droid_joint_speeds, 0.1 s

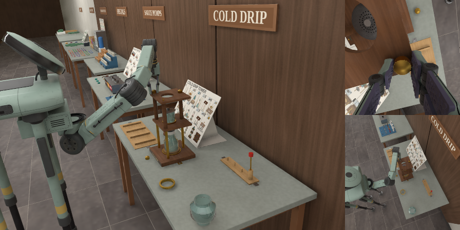R joints 30 124 -72 79 -56 107 170, 686 174 392, 1 7 -100, -95 33 1, 27. Torso joints 601. Base. Camera 212 -1287 854, 34 86 -38, 92 -39 -7

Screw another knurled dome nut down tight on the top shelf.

[-0.11, -0.21, 0.22, -0.01, -0.25, 0.21, -1.74, 0.72, 0.000, 0.000, 0.000, 0.00]
